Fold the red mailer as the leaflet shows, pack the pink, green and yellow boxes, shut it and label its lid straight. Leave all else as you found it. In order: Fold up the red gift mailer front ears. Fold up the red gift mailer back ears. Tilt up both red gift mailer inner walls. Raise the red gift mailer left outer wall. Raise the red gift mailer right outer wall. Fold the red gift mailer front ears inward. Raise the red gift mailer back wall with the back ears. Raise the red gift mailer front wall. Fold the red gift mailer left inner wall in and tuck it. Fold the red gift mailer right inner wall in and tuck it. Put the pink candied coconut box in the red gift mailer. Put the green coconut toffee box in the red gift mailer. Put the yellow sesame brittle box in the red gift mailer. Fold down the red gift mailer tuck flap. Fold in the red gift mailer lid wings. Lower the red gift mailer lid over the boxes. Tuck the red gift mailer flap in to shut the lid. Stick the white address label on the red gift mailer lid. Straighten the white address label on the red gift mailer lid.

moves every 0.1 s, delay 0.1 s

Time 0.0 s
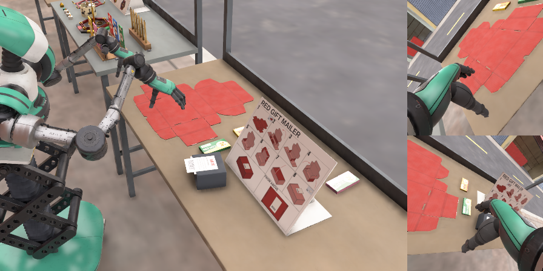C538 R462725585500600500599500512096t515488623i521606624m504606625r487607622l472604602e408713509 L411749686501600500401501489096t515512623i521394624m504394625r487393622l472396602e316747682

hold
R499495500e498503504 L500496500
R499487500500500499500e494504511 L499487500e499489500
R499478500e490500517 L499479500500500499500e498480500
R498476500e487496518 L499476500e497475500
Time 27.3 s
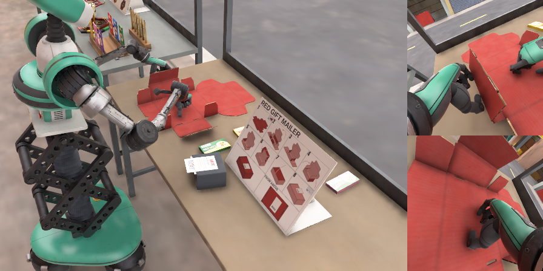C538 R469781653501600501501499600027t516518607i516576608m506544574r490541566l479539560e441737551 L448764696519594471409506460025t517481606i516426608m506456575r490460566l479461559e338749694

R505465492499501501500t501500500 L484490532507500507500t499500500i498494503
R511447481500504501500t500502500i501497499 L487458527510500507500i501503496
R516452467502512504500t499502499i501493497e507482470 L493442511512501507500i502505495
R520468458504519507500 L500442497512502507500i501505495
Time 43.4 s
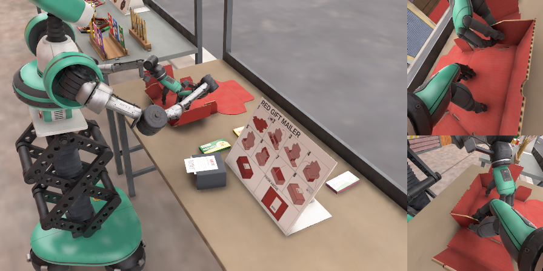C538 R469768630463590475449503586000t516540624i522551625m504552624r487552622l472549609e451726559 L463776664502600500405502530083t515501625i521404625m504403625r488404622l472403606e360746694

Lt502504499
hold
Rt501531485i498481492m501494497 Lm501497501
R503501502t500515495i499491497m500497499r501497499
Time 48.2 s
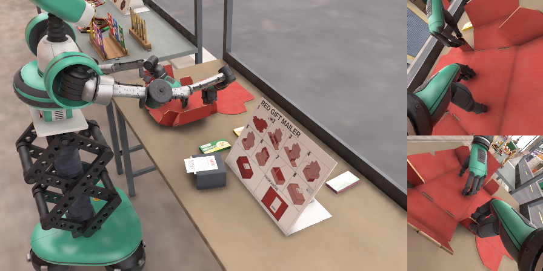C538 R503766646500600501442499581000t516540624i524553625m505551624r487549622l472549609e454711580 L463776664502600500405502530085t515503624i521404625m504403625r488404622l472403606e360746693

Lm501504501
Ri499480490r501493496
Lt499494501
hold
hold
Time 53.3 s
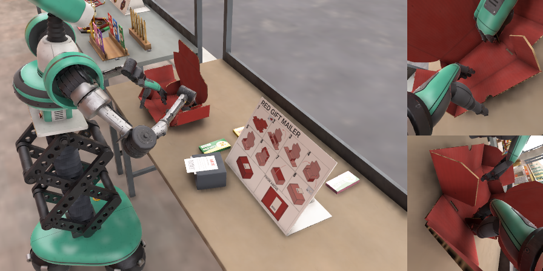C538 R483774638540589521445505584000t515541623i521553626m505551624r487547621l473547608e442732534 L440770653494600497411493456096t515510624i521396625m504396625r487396622l472398604e352753684

L517512508498500505500t500497501i500501500m500503500r500503500
R503510498499500502500 L517509508496500508500
L514507506495500509500t502498501i500498499m500503500r500504500l499499500
R501510499 L511506505495500511500i500498498m501502500
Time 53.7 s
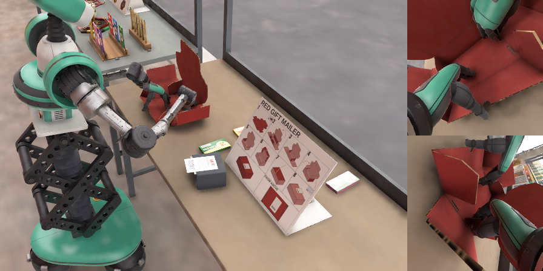C538 R483774637540589522446504584000t515540623i521554626m505551624r487547621l473547608e442732534 L444775655490599495411489456096t512517621i521403627m503400625r487398622l473402606e355753683

Ri498477488r501497499 L509505505494500512500m501501501r500504500l500501500
L509505505494500513500
L509506505494500514500i501498498m500501501r500505500l500502501e523490504
L510506505493499515500t502485505i501493498m500502500r500504500l500502501e525486509
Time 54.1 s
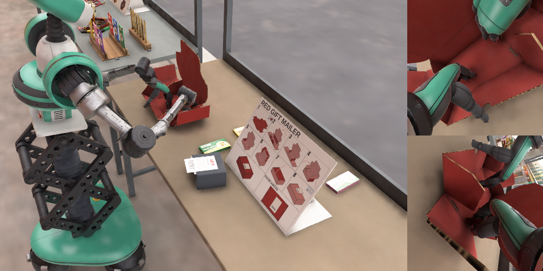C538 R483774637541589522446504584000t515540623i521553626m505551624r488547621l473547608e442732534 L447773656477597488413475457096t513520620i520408628m504406625r488402622l472403606e363751681

L509508506493499516500i501491498e525484510
L509508505493500516500t502485505e524484508
L509509506493500516500e524482507
L510510506492500517500e525481505
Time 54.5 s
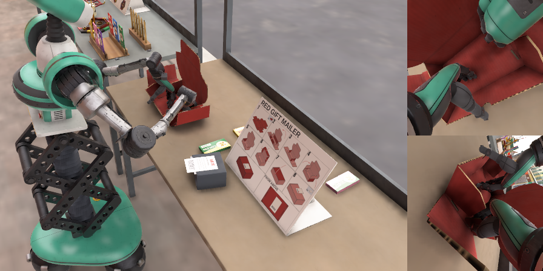C538 R483774637541589522446504584000t515540623i521553626m505551624r488547621l473547608e442732534 L450772657462590480419457460091t513516621i520414628m504408625r488406622l472405607e373745685

L511511507492500518500t502488504e526479503
L511512507492500519500e527478501
L510512506493499517500t501488504i501483498m500498501e524480499
L506512505495499511500t501485504i501485498m500499501r500499500l500502501e513489498
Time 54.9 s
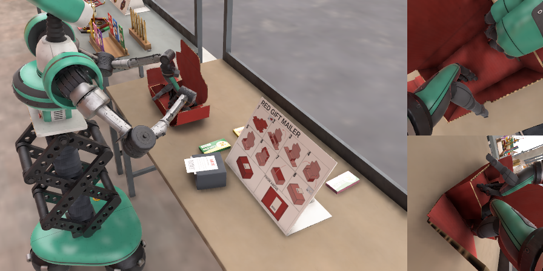C538 R483774637541589522446504584000t515540623i521553626m505551624r488547621l473547608e442732534 L453771659444578472430437466080t514512623i520421629m504413624r488410621l472405607e384736687

L502512503t501483504i501486498m500499501r500499500l500504502e503497498
Ri498476487 Lt501483504i501487498r500499500
hold
R501510499499500500500 Lt501483503i500487497m500498500
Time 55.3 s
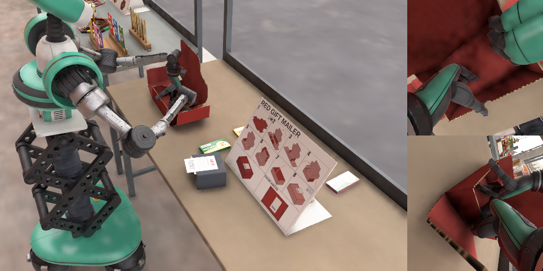C538 R483774637541589522446504584000t515540623i521553626m505551624r488547621l473547608e442732534 L454771659439573470434431468076t514510624i520422629m504416625r488412622l472408608e387732687

R500511498502501494500 Lt501481503m500499500
R498512497505502488500
R497512497506502485500 Lt501479503i500490499
R497512497507502485500t507532484 Lt501478504
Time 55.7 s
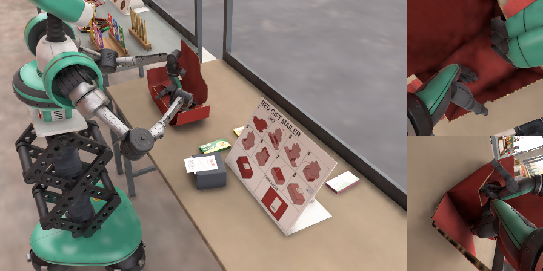C538 R483775637550583525447506585000t515541623i520553625m505551625r488548622l473547608e439732531 L455771659439573470434432468075t514509624i520420627m504418624r488413622l472409609e387732687

R497513496507502485500 Lt501477503i500492500m500499500
R497513496507502484500 Lt501476503i500493500
R496513496507502484500 Lt501474503
R496513497506502486500t506534482i499481491m500490495r501495497 Lt501473504i500494501m500499501
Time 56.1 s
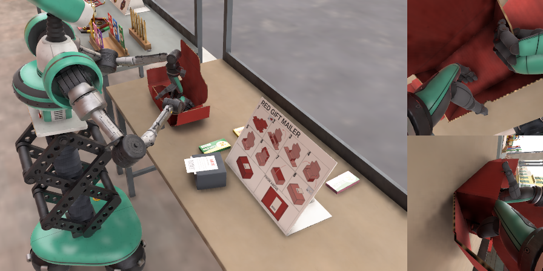C538 R482775637568566532452507587000t514540624i520552625m505551625r487549622l473548609e433735524 L455771659439573470434432468074t515508624i520420627m504418624r488413622l472409609e387732687

R496514500503500490500
R495515502 Lt501471503i500495500m500500501
R496515504
R496514505 L499509501t501467503i500496500m500501500
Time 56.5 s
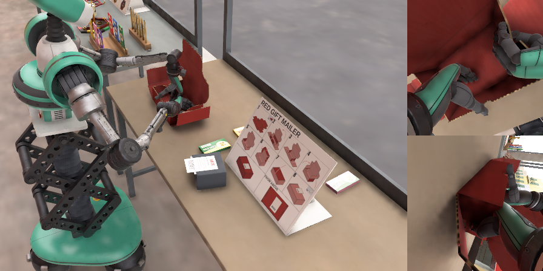C538 R482774638574558533454508589000t516540624i521553625m503550625r488548621l473548608e429737524 L455771659439573469434432468075t514509624i520421628m504418625r488413622l472409609e387732687

L496503500e499499505
L494493499499502500500t502467502i500498500e496494514
L494477499500510491500t502469502i501500500m500501500e492487528
L494462499501518482500t502471498i500505499m500504499r500503500l500503501e487481536
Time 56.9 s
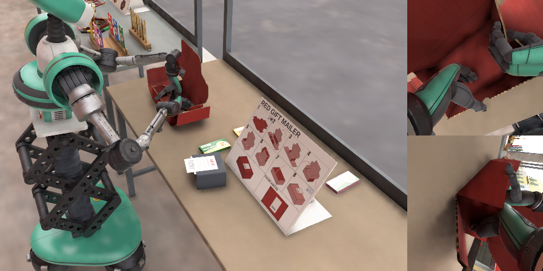C538 R482774639574558534454508588000t516540624i521553625m503550625r488547621l473547608e429738524 L453769658438573470434431469064t514497626i520418628m504419625r488411622l472409609e386732690

L494452503501524477500t501479496i500506498m500505499r500504500l500504501e482482537
R498513500 L493454511500525475500t500491497i500503499r500504500
L492468523499522477500t499507499i501507498m500507501r500514500l499512500
L492482533497518479500t499514500i501502499m500502501r500510500l500508500
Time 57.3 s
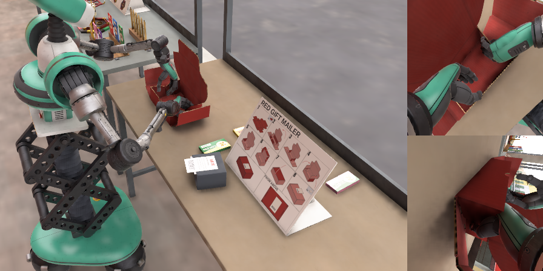C538 R481774640574558534453508588000t516540624i521553625m503550625r488547621l473547608e429738524 L451753661457589487411456491029t516468624i520424626m504423624r488414622l472413610e379726704

L493489539496515480500t499515500i500498499m500497501r500504500l500501499
L493491540496515481500t499507500i500498500m500498500r500501500l501501499
L493491540496515481500t500502500i500499500
L493491539496515481500t500496500i500504500m500504500r500504500l500503500
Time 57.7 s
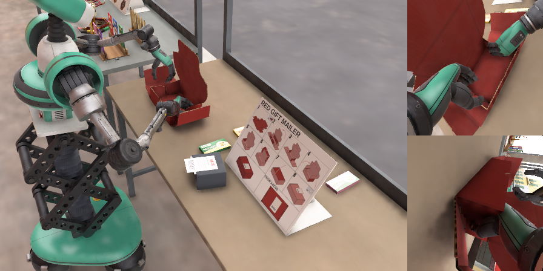C538 R481774640574557534453508588000t516540624i521553625m503550625r488547621l473547608e429738524 L449747676482598491402484515044t515483624i521424625m504423625r488423622l472419609e360725715

L493492539496514480500t500493499i500503500m500501500l500504500
L493492540496514480500t500499500i500501500l500502500
L494492541496514480500t500496500i500504500m500504500r500504500l500505500
L494493541496514481500t500495500m500502500r500505500l500505500
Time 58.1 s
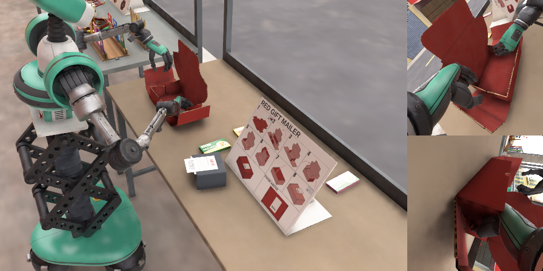C538 R481774640574557534453508588000t516540624i521553625m503550625r488547621l473547608e429738524 L447743691508599486407513535037t515478624i521427625m504426625r488426622l473424609e342723720

L494495540496514481500t500501500i500501500m500500501r500501500l500501500
L493500539495513480500t500498500i500504500m500503500r500504500l500504500
L491513535491508479500t500497500i500504500m500505500l500504500
L488526532488504479500t500497500r500504500
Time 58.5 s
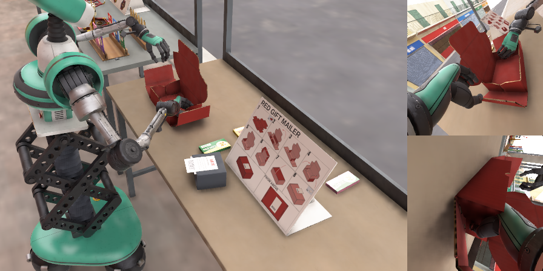C538 R481774640574557534453508588000t516540624i521553625m503550625r488547621l473547608e429738524 L445740706529593478421536549033t515476624i521429625m504427625r488430622l473427609e333724719

L487536530487501480500t500499500i500501500m500501500
L491545521487501481500t501492498i500505499m500502499
L503567495489501485500t500499500i500501500m500502500
L512575474492501490500t500494499i500504499
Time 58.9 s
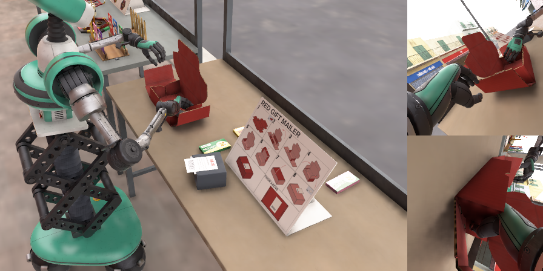C538 R481774640574557534453508588000t516540624i521553625m503550625r488547621l473547608e429738524 L441752720556573461441568543025t515473624i521434625m504432625r488433622l472431609e331736709

L511551474496501495500t499504502i500498501m500499501
Lt500502501m500499500l500499500
L501502498m499500500l500500501
Li500499500m500501500l500500501
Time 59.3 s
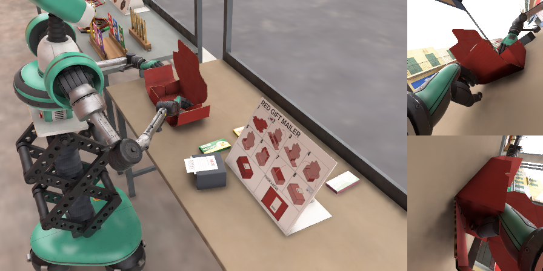C538 R481774640574557534453508588000t516540624i521553625m503550625r488547621l473547608e429738525 L444772712563564455449577537023t515472624i521435625m504433625r488434622l472431609e337746699

L501501499500500501500l500501500
R501511498503501494500
R501510498504501492500 Ll500500499
R501510498
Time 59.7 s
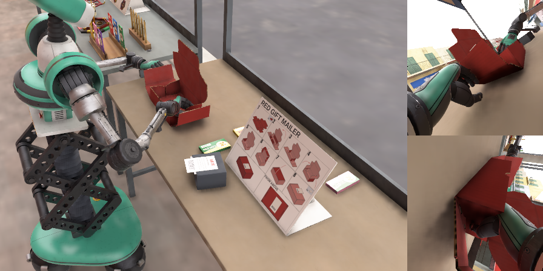C538 R481774640575557534454508588000t516540624i521553625m503550625r488547621l473547608e429739525 L444772712562564455448577538023t515472624i521434625m504434625r488434622l472432609e337746699

hold
R502512498502500495500
hold
hold
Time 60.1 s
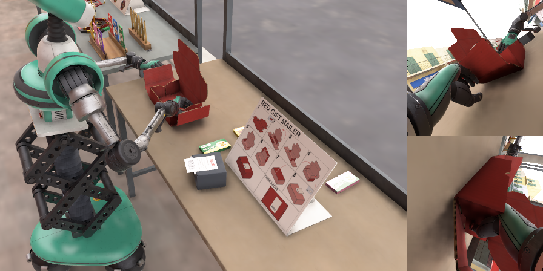C538 R481774640576555534454508589000t516540624i521553625m503550625r488547621l473547608e428739524 L444772712562564455448577538023t515472624i521434625m504434625r488434622l472432609e337746699

hold
R502510498503500493500
R502509498504500492500
hold
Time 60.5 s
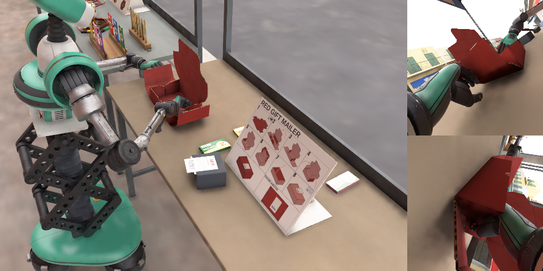C538 R481773640577554535454508588000t516540624i521553625m503550625r488547621l473547608e428739524 L444772712562564455448577538023t515472624i521434625m504434625r488434622l472432609e337746699

hold
hold
R503510499503500493500
R504509499504500492500
hold
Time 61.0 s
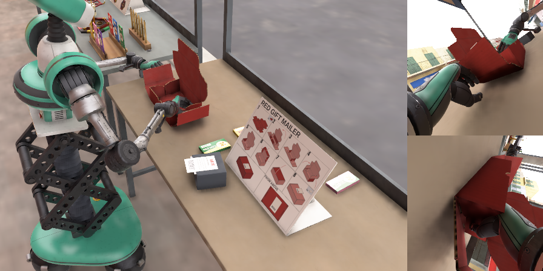C538 R481773640578552535454508589000t516540624i521553625m503550625r488548621l473548608e427739524 L444772712562564455448577538023t515472624i521434625m504434625r488434622l472432609e337746699

hold
hold
R503511498502500494500 L494493491499497498500e482501496
L488486482498495497500t500502500i500498500m500498500r500498500l500498500
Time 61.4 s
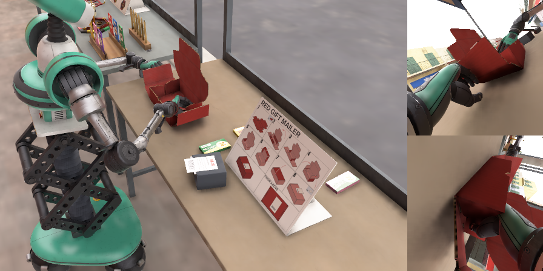C538 R481772640579550536454508589000t516540624i522553625m503550625r488548621l473548608e427740524 L444772712562564455448577538023t515472624i521434625m504434625r488434622l472432609e337746699

L494480475497496496500
L507478473496498494500t500502500i500497500m500498500r500498500l500498500
R504511499 L516480468496500493500t500502500i500496500m500498500r500498500l500498500
L519483465497501495500t500502500i500495500m500498500r500498500l500498500
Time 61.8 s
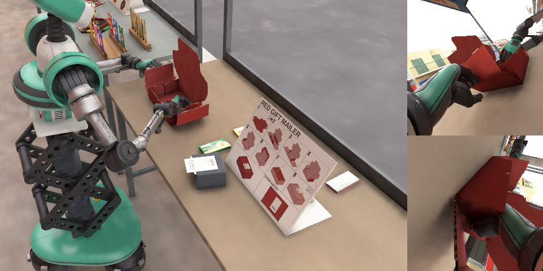C538 R481772640579550536454509588000t516540624i522553625m503550625r488548621l473548608e427739524 L442764703568559456451581532027t515474624i521433625m504432625r488432622l472430609e328748695

L518486468502502502500t500503500i500494500m500497500r500497500l500497500
L516490473508503507500i500495500
L513495482513506507500t500504500i500493500m500496500r500496500l500496500e506487523
L512500487517509505500
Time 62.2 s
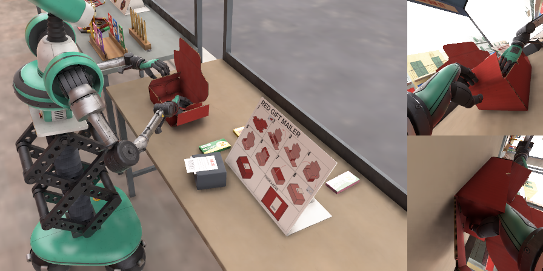C538 R481772640579550536454509588000t517540624i522553625m503550625r488548621l473548608e427740524 L449758690567560456451580536033t515477624i521428625m504429625r488429622l472427609e329749694

L510503491521508504500t500503500i500495500m500497500r500497500l500497500
L508504491524505504500i501498500m500499500r500499500
L506506492527503504500i501500501
L505506494527502503500i500502500
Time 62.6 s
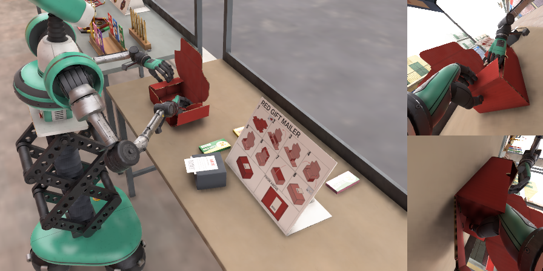C538 R481772640579550536454509588000t517540624i522553625m503550625r488548621l473548608e427740524 L453759686558575470451563561041t515480624i521422625m504426625r488425622l472424609e333743703

L504504497518502502500t500498500i500499500r500502500l500502500
Lt500493499i500502500m500501500r500504500l500504500
Lt501491499i500503500m500502500
Li500504500
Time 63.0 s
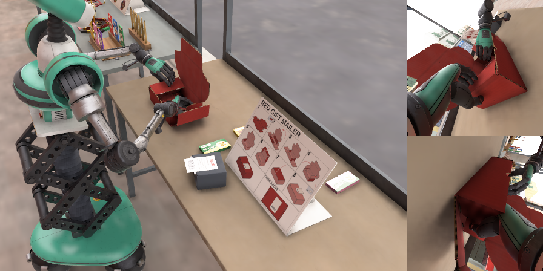C538 R481772640579550536454509589000t517540624i522553625m503550625r488548621l473548608e427740524 L454761685556582489451543576041t515480624i521422625m504426625r488427622l472425609e335739708

Li500505499m500502499
Lm500502499r500501500l500501500
L502501498503499500500
L506504497514499501500
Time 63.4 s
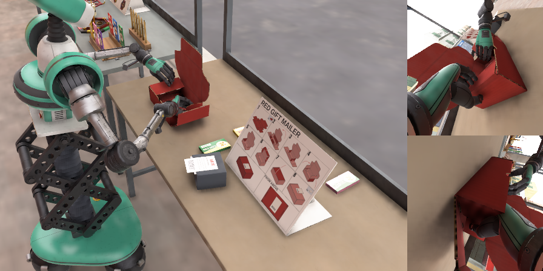C538 R481772640579550536454509588000t517540624i522553625m503550625r488548621l473548608e427740524 L454761686556582489451544576038t515478624i521423625m504428625r488430622l472427609e335739708

L508506496524499502500i500503500
L508507496529499504500
L505508496530500504500t500494499
R501510499503500494500 L504508497530502504500t500493499i500502500m500501500r500501500l500501500
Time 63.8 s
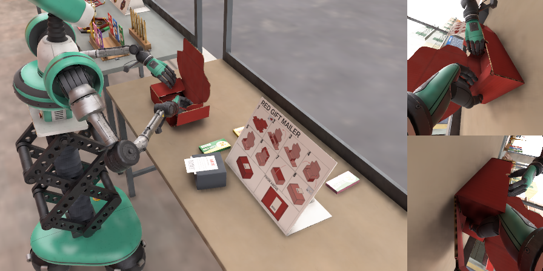C538 R482773640579550535455509589000t517540624i522553626m503550625r488547621l473548608e427740524 L456763685554583513449520584035t515477624i521425625m504428625r488430622l472428609e338736710

R501510499 L504508499530504503500t500492499i500503500m500502500
L505508502529507501500t500491498i500503500
L504509505523509496500t500491498i500504500m500502500r500501500l501501500
L501510508507506487500t500490498i500505500m500503500r500502500l501502500
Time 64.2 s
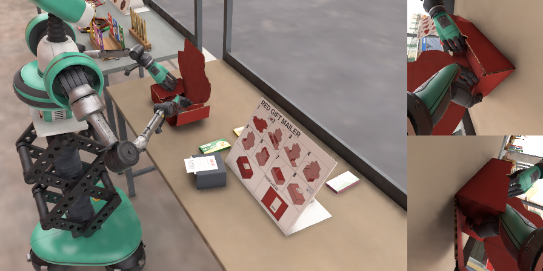C538 R482772640579550535455509589000t517540624i522553626m503550625r488547621l473548608e426740524 L457765686553573543454483587030t516474624i521427625m504430624r488431622l472429609e343735711

L498512510493502482500i500506499
L499513509491500487500t500491498i500507499m500503500r500502500l500502500
L502512506t501492498i500508498m500503499r500502500l500502500
L503510504t501493498i500509498m500503499r500502500l500502500
